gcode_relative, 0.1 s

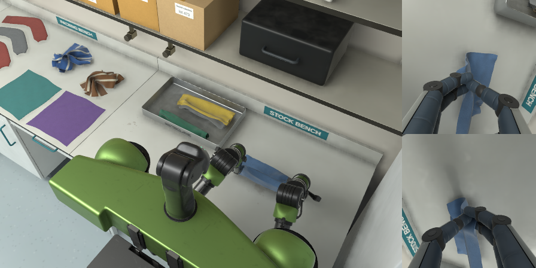R 574 -126 128, 33 1 -94, -94 3 -33, 0, tips 0 -4 144, 12 0 145, -12 4 147. L 568 130 128, 33 1 -94, 94 7 33, 0, tips 0 4 142, 12 -2 143, -12 -7 145. Base. Camera -272 -265 1437, 52 36 -77, 56 -83 -1

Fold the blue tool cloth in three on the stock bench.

T1 G91 G1 X-6.7 Y-0.2 Z-6.6 A-0.1 B0.6 C0.0 S0.0
T2 G91 G1 X-6.7 Y-0.4 Z-6.7
